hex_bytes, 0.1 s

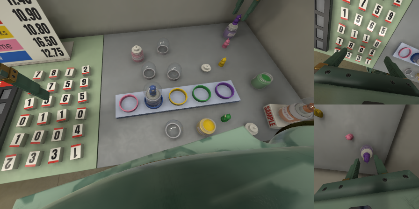R 352 293 545, 0 100 0, -51 0 86, 42. L -315 229 108, 0 100 1, 96 0 29, 110. Base. Camera 1192, 0 92 40, 100 0 0

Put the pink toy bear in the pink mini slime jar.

8777B97A48008008009ED800800800800800800000800800800
